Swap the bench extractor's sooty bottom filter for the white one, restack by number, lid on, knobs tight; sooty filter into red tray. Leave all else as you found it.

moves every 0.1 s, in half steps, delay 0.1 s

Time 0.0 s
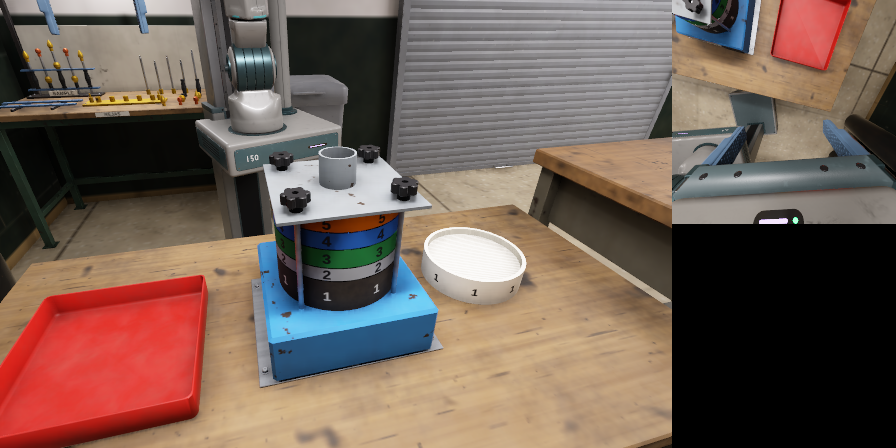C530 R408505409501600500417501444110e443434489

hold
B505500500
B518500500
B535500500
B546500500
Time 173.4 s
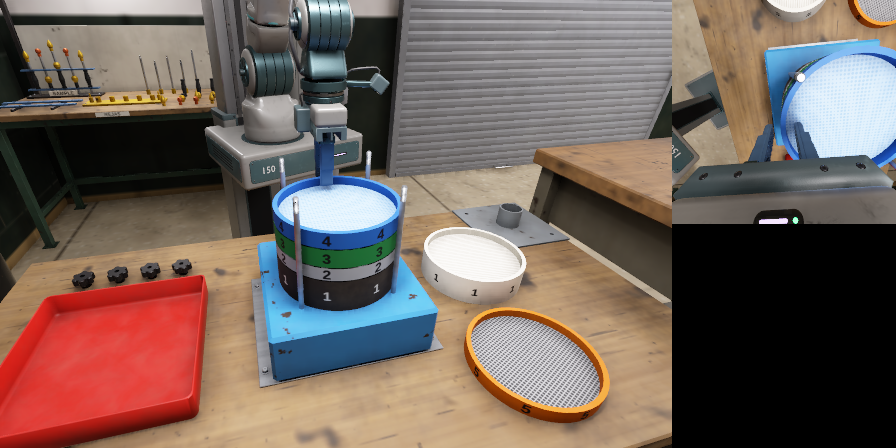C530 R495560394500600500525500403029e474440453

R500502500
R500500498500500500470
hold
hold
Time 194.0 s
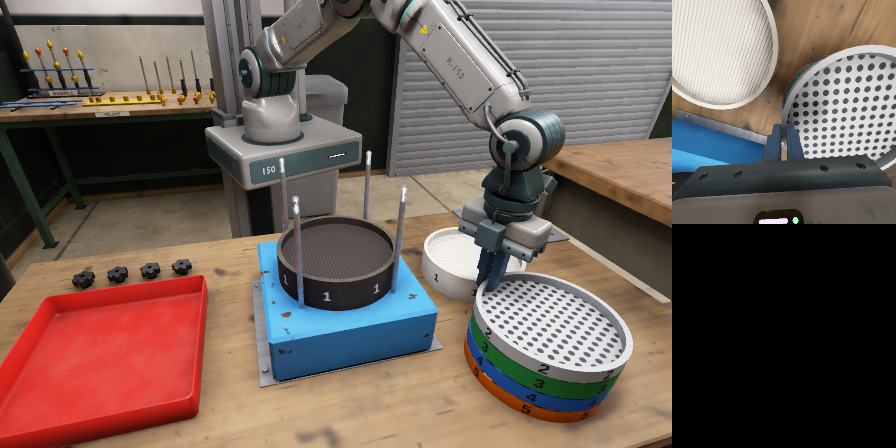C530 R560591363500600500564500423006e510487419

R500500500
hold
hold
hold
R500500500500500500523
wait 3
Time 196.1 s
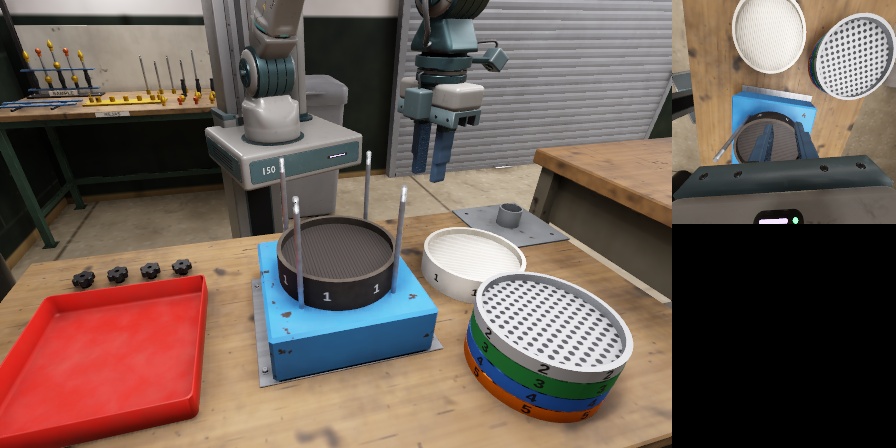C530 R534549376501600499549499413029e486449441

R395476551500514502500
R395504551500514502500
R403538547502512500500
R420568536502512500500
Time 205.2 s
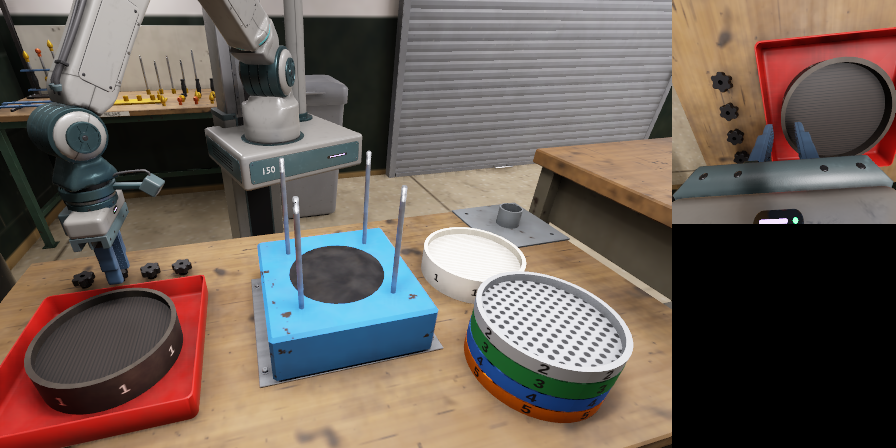C530 R412591367500600500525500403030e440465417

R574396506
R585408510502502500500
R594416512
R602426512500502500500e555460556
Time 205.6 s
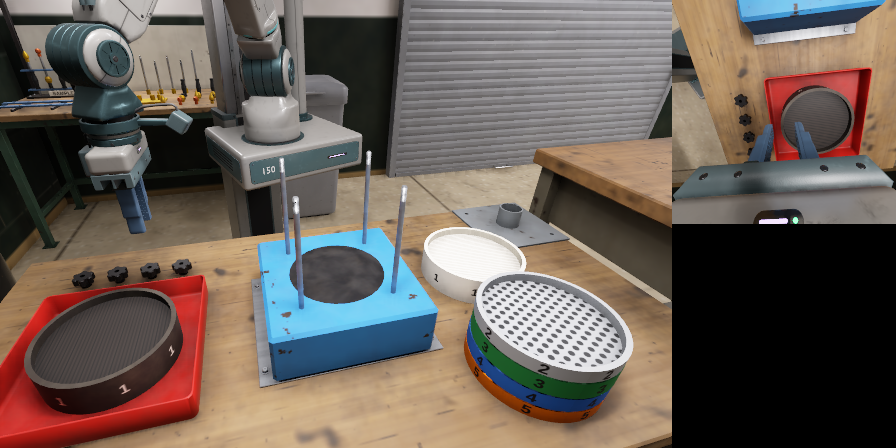C530 R429566369500600500524500403030e450451430

R607434514500502500500
R610440520
R611444522500502500500
R614450525
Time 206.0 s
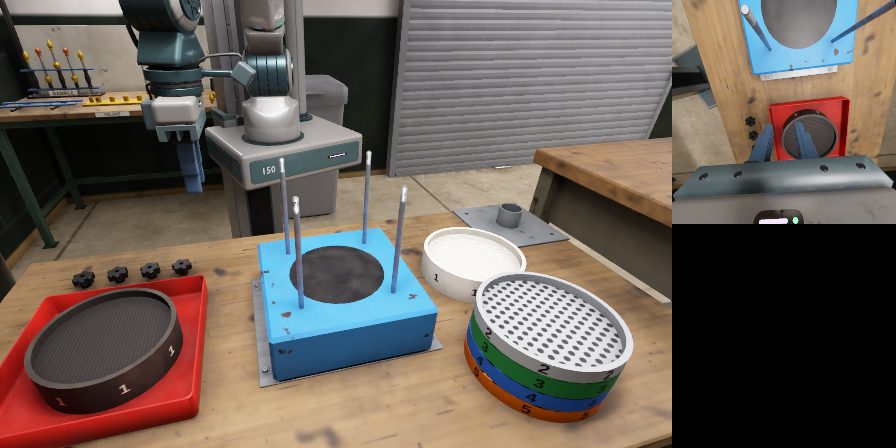C530 R452552373500600500523500403030e461443442

R616456529501502498500
R619462530501502498500
R617468532500502500500
R619474538500502500500
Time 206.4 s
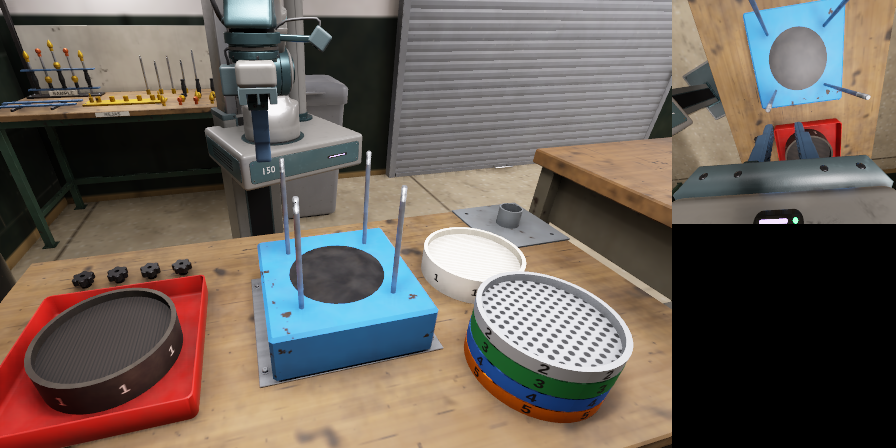C530 R477542379500600500521500402030e467439453

R619478540
R618484543500502500500
R617490547
R618496551500502498500
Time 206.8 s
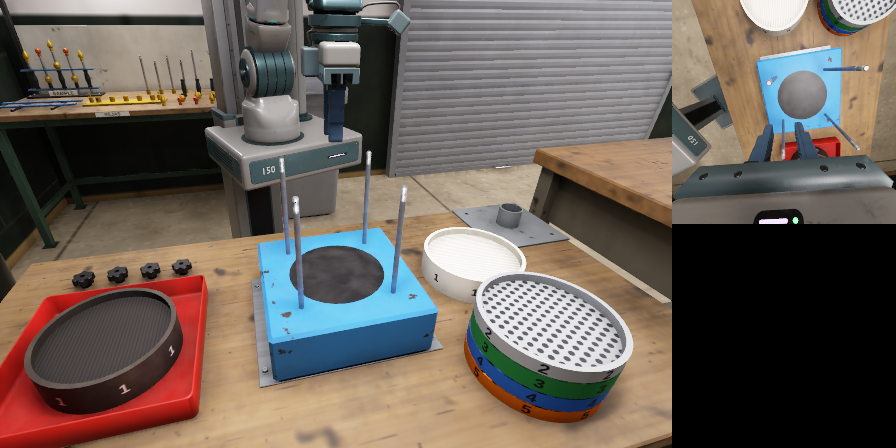C530 R502538388499600500520500402030e472438459

R616504551501502498500
R613512554
R611522557500502500500
R608532560
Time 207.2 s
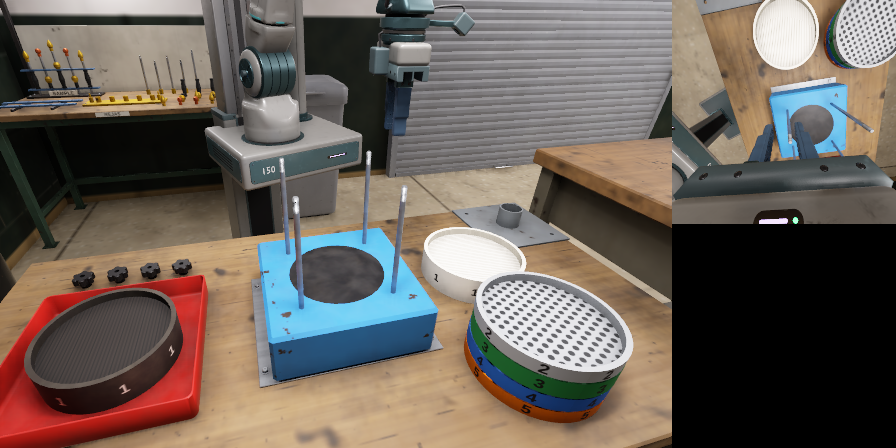C530 R527540400500600500518500402030e478438460

R603542559500502498500
R597556558e563524497
R588570554
R579582552500502500500
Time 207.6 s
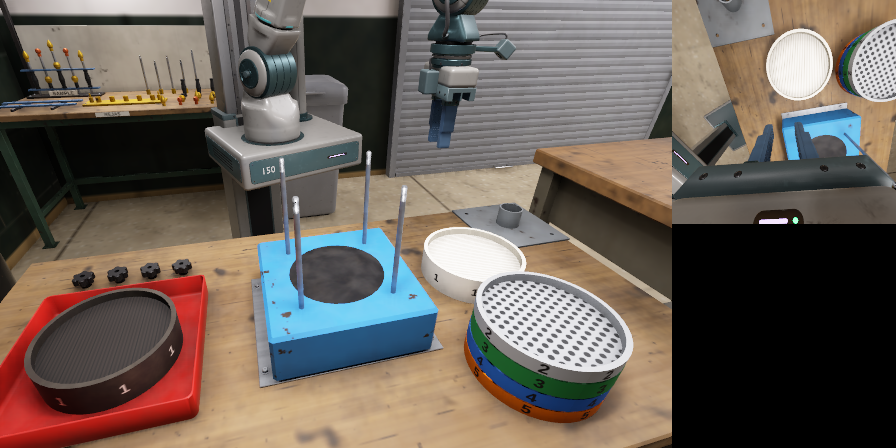C530 R548550413500600500517500401030e490442460

R567594545
R555606538500502498500
R543614531500502498500
R528616522
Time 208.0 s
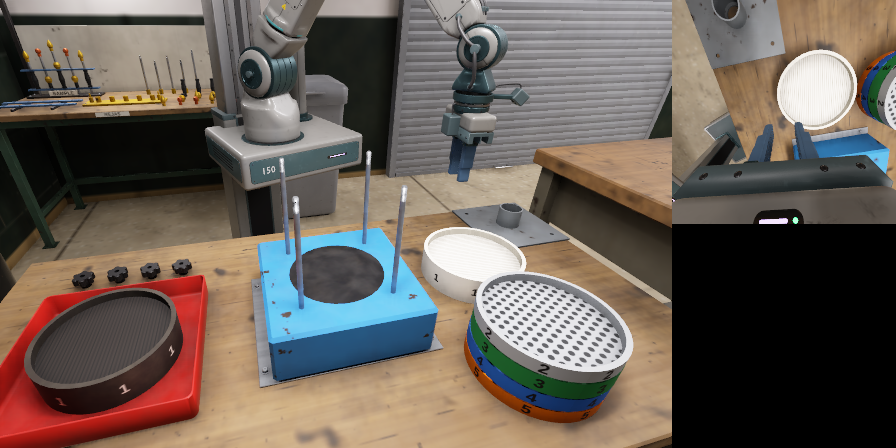C530 R562571422500600500515500401030e506451457

R518606514
R508580508500502500500
R505554505
R502538501
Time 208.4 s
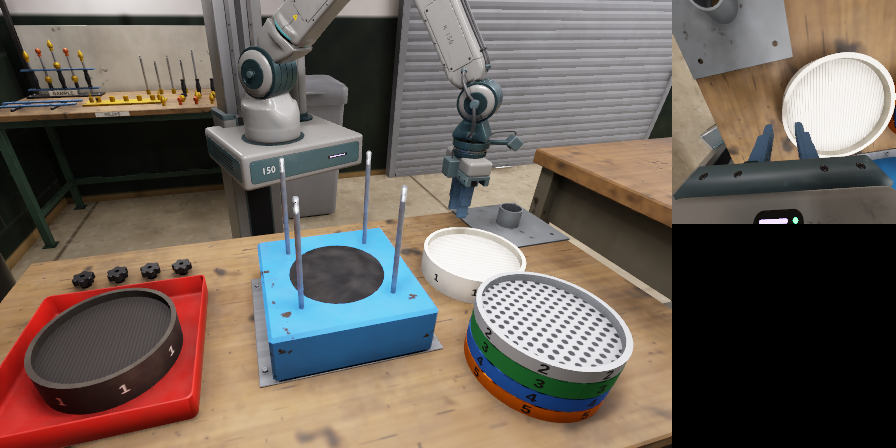C530 R565591425499600500514500401030e518463452

R500528500
R500514498
R498504500
hold
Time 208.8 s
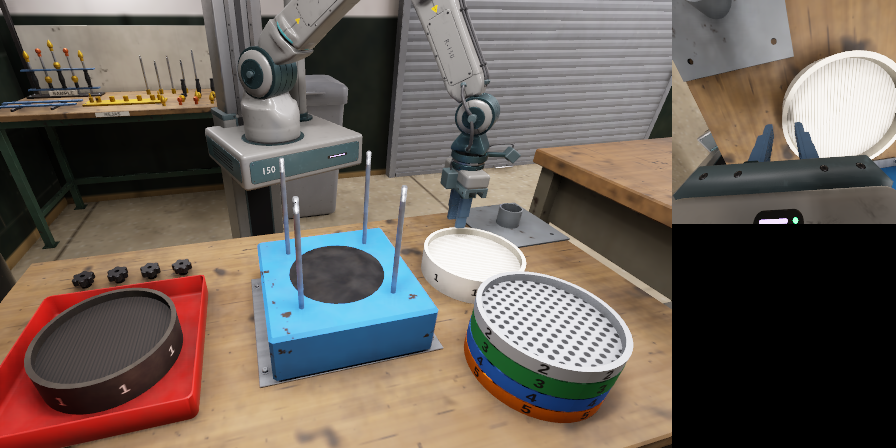C530 R566596425500600500514500401030e521467451

hold
hold
R500518498
R499536496
R500534498
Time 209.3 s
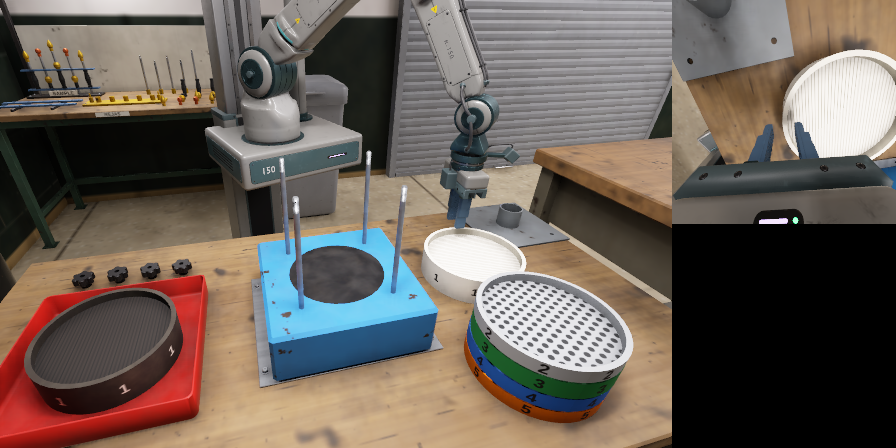C530 R566598425500600500514500401030e521468450

R498516500
R498504500
hold
R500502500500500498470
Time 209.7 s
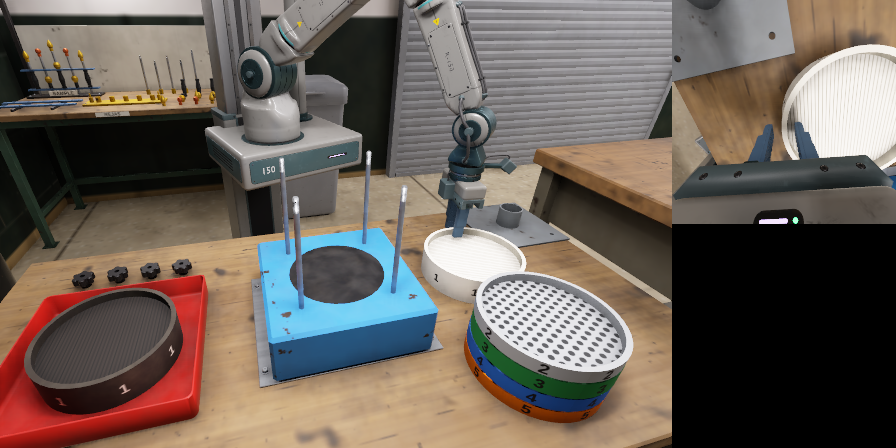C530 R565602425500600500514500401030e523471449

R500500500
R500498500500500500500
hold
hold
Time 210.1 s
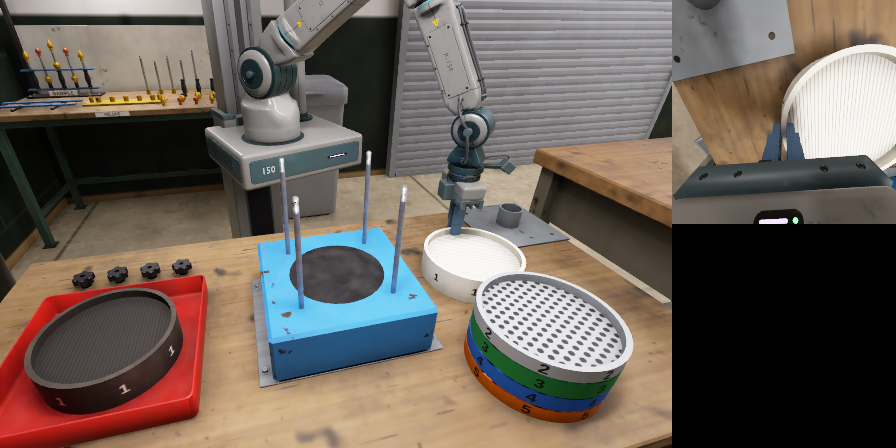C530 R565603424500600500514500401007e523471449

hold
R500480500
R500456500
R497422497
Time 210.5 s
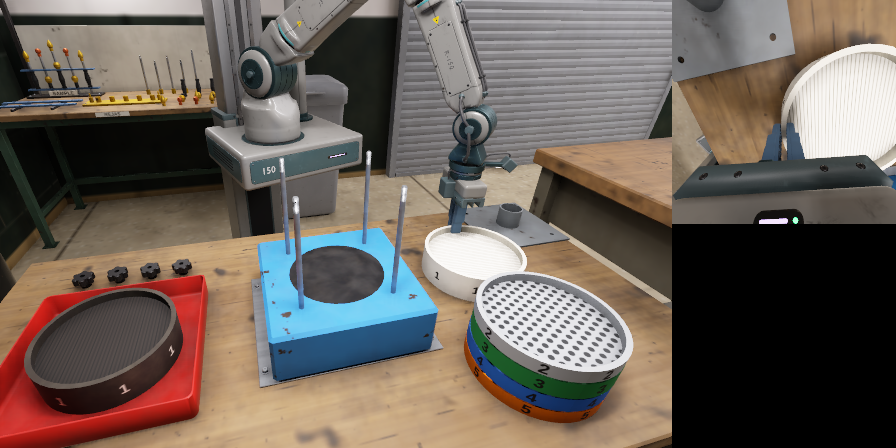C530 R566600425500600501514501401007e522470449

R495398497498498500500
R491386496e449436535
R486386493498496499500e445440534
R481388490e441444529
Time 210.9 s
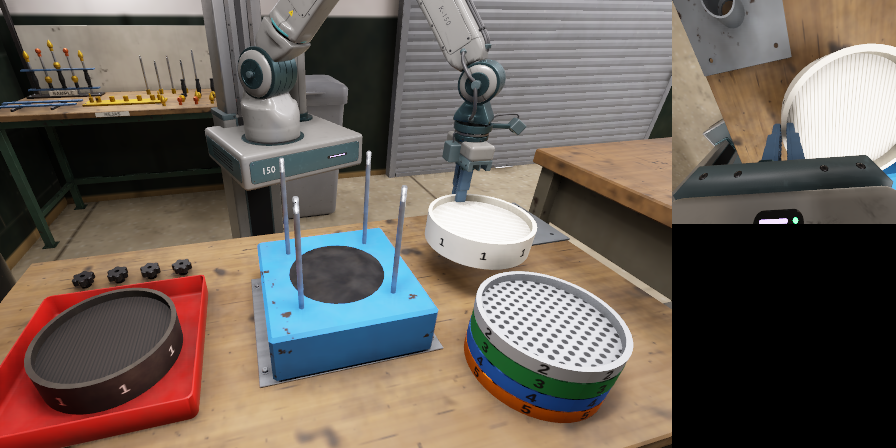C530 R564579424500600501515501401007e514459454

R474392488500496500500e438448526
R465396484
R460398481498498500500
R451402479498498500500
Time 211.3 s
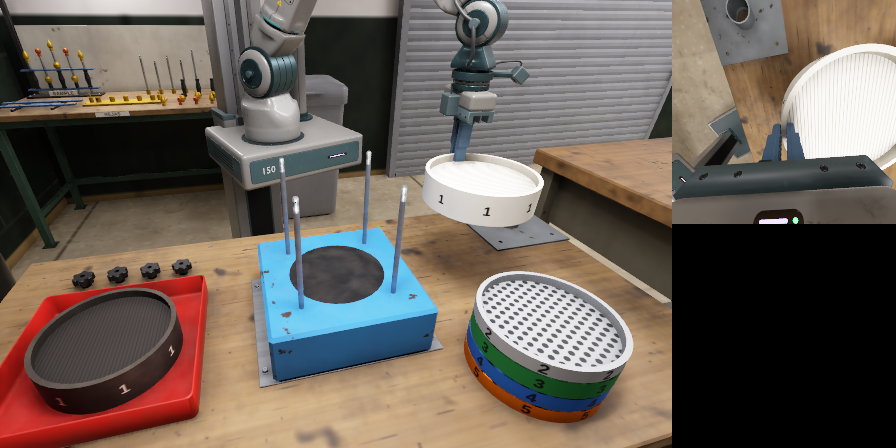C530 R558556421500600501517501402007e500447459

R442408475498496499500
R433416470
R424422468498498500500
R419432465498496500500
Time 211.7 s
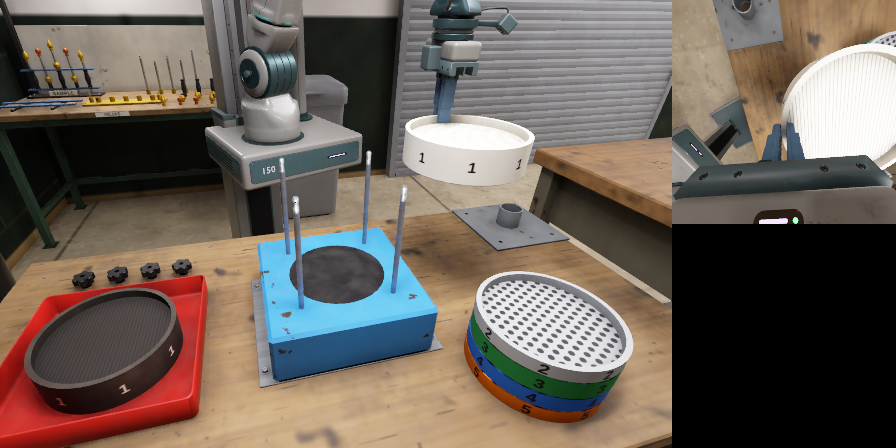C530 R545537416500600501519501402007e486439464

R412444462498496500500
R406456462
R403466458498498500500
R401478457498496500500
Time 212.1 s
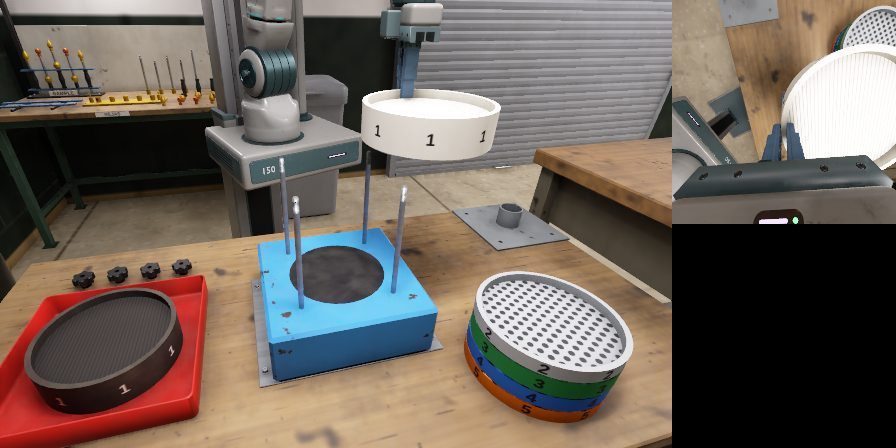C530 R525526408500600501522501402007e474435469

R399488457
R399504457498498500500
R403516460498498500500
R424530468498498500500
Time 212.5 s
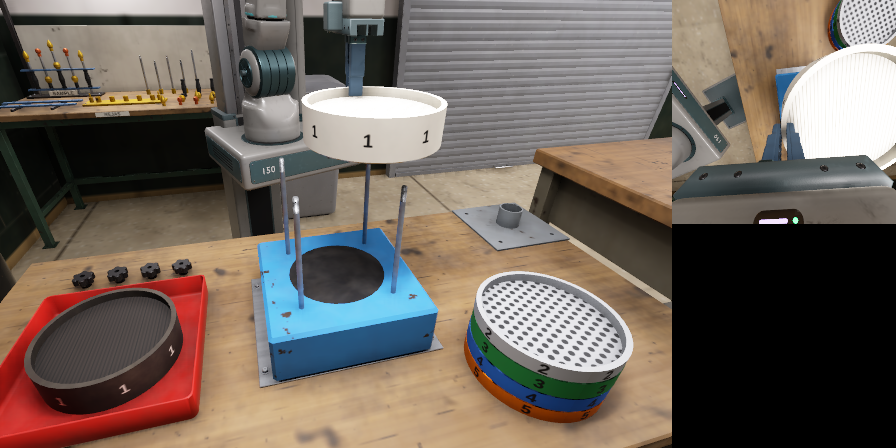C530 R504525398500600501524501403007e467434471

R451536477498498500500
R477524489
hold
hold
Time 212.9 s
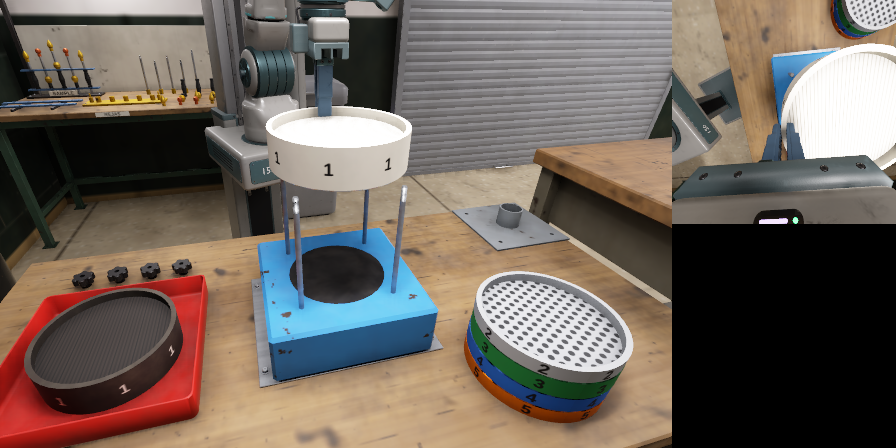C530 R495532394500600501525501403007e467435468

hold
R500498500496500499500
hold
hold
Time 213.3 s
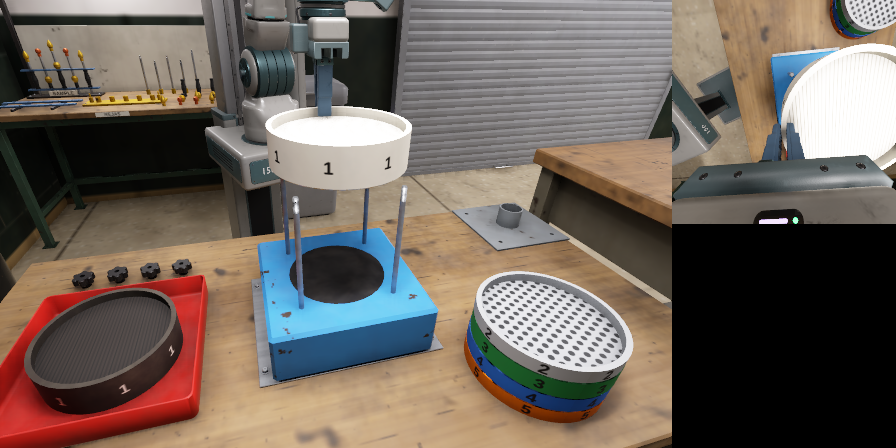C530 R495532394500600500525500403007e467434468

hold
R500506498
R500516498
R500522498
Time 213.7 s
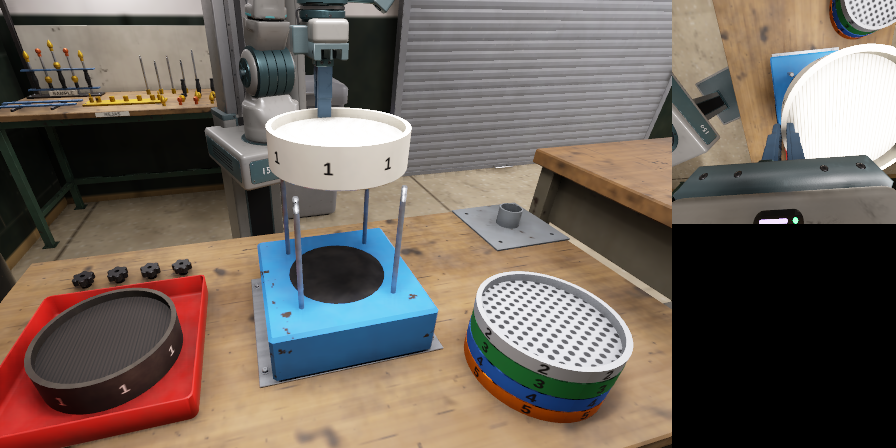C530 R495533394500600500525500403007e467434468

R500522498
R500522500
R500526500
R500536500
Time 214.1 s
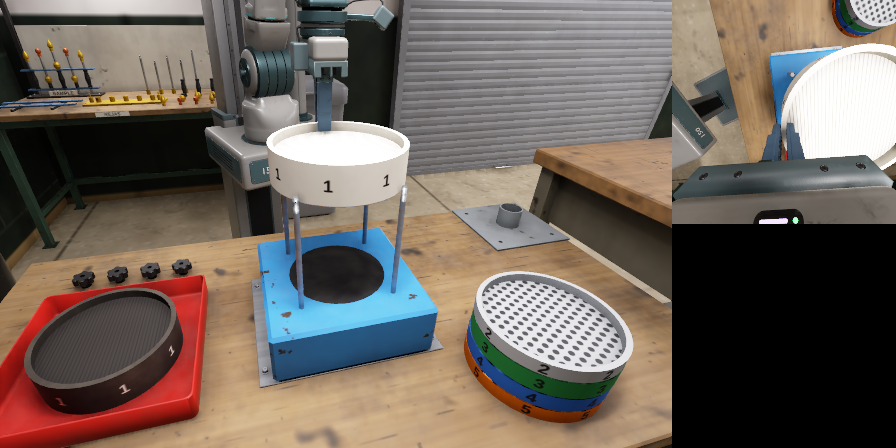C530 R495538394500600500525500403007e468435466

R500546500
R500558500
R500570500
R500576500
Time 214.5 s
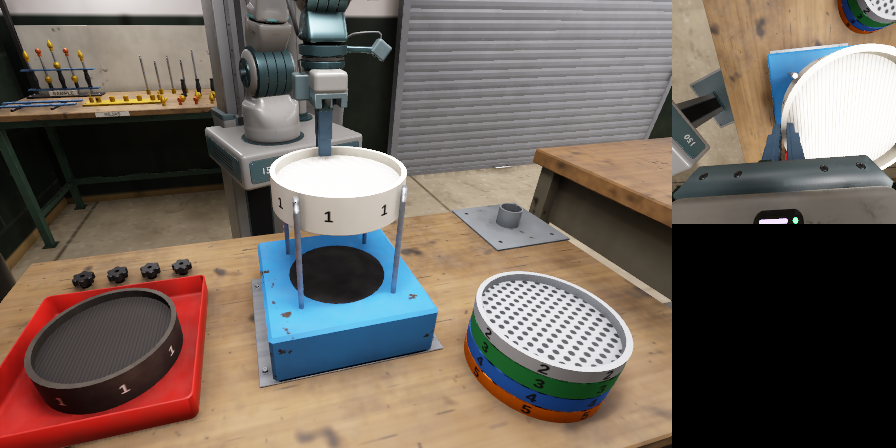C530 R495548394500600500525500403007e471437461

R500578500
R500576500e532526455
R498576500
R500574500
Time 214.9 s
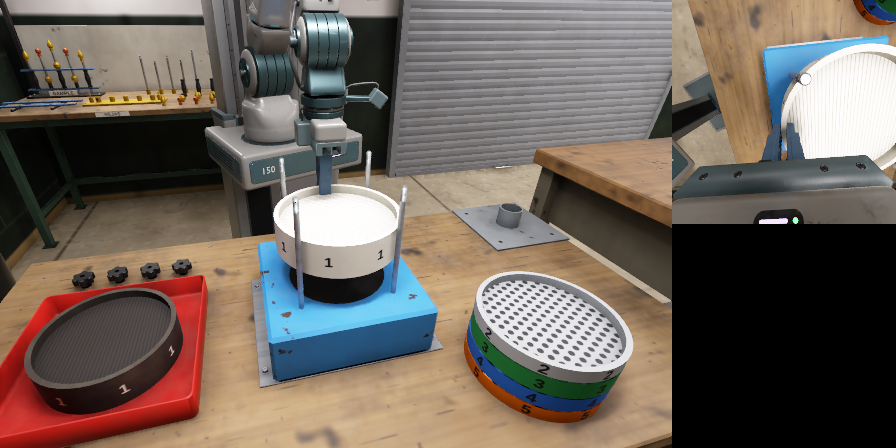C530 R495567394500600500525500403007e477441451

R498568500
R500548500
R500524500
R500506500
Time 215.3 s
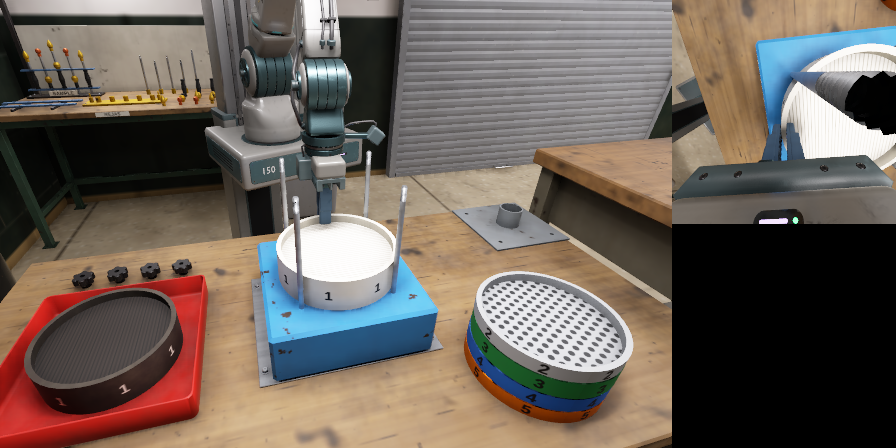C530 R495580394500600500525500403007e481448441

hold
hold
R500500500502500501523
hold
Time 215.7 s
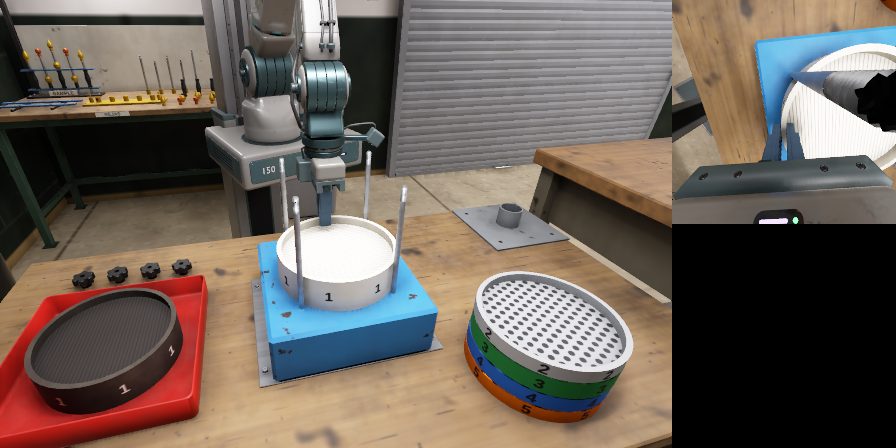C530 R495580394500600500525499403009e482448440

hold
hold
R500496500
R500478500
R500454500500498500500
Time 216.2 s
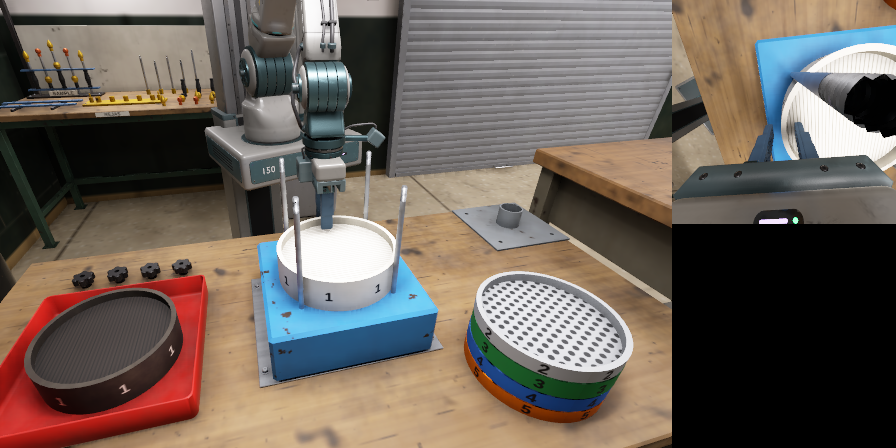C530 R495580394500600500525500403030e482448440

R504420499500494500500
R509392496500490500500
R518380491500488500500
R533384483500486500500
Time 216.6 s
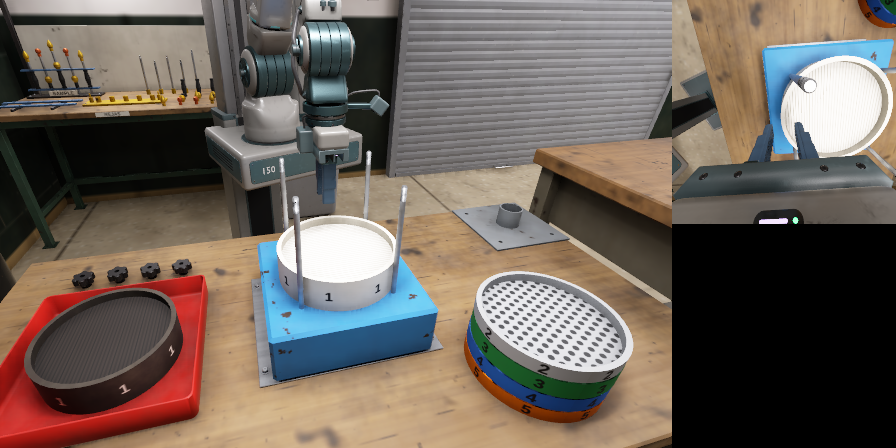C530 R496564394500600500529500404030e477441451

R557404471500486500500
R579428462500486500500
R597470453500486500500
R607506448500486500500
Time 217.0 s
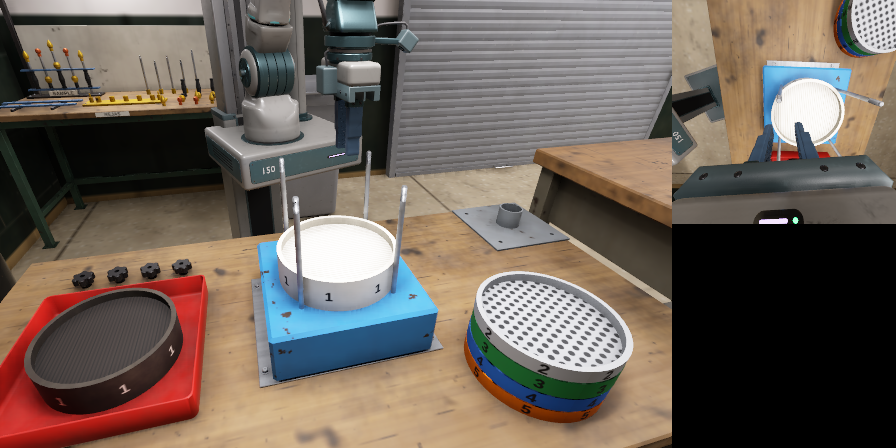C530 R507543388500600500539500408030e475439457

R607538448500486500500e573550438
R601556452500486500500
R596568455500486500500
R592576456500486498500
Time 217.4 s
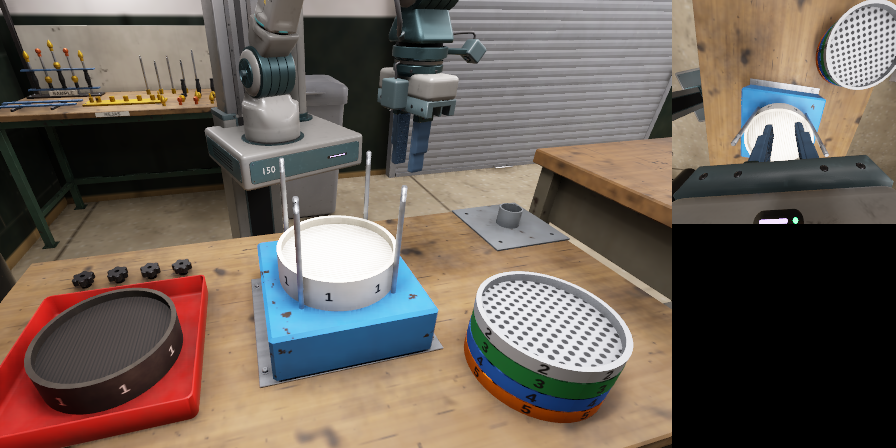C530 R529548378500600500548500412030e489449444

R586584458500486498500
R583590461500486498500
R577594462498488500500
R570596466498488500500
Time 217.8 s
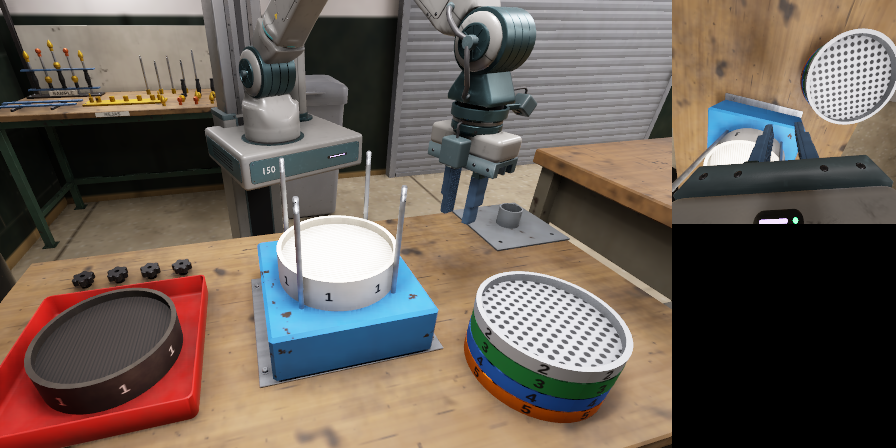C530 R548565369500600501557501418030e503465431

R554584476500488498500
R533568483500490498500
R514538490
hold
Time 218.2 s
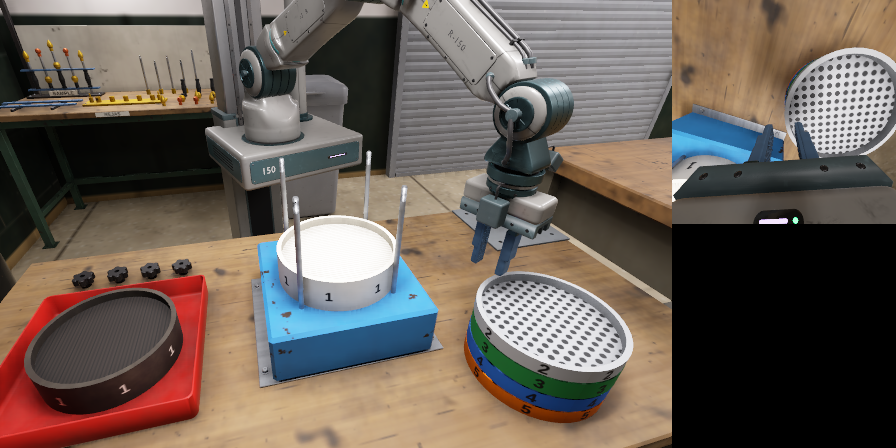C530 R560583364499600501563501423030e511482423

hold
hold
hold
R500520500
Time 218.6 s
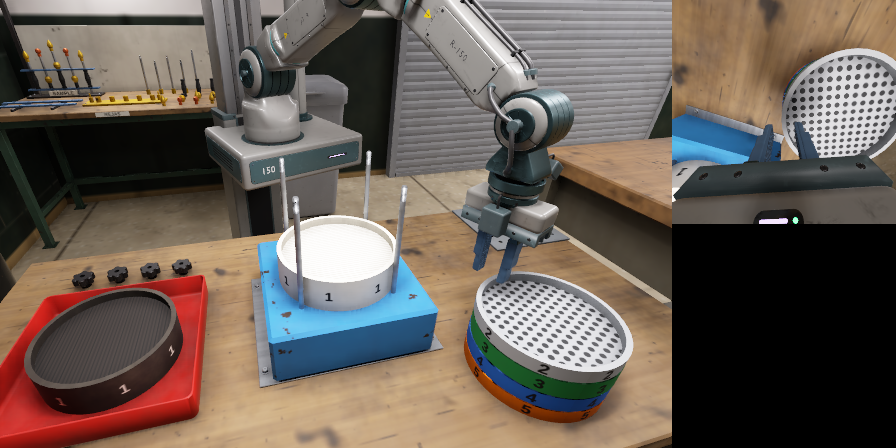C530 R560584363500600500564500423030e512484423

R500536500
R500534500
R500516500
hold
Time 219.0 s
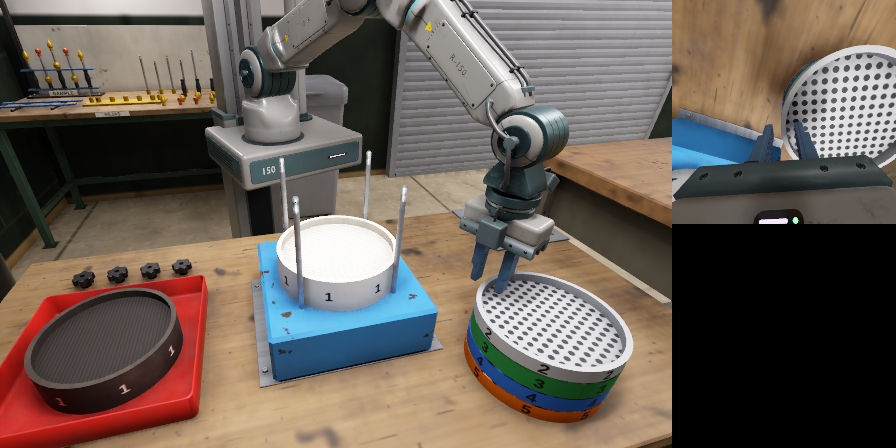C530 R560590363500600500564500423030e513486422

hold
R500500500500500500470
hold
hold
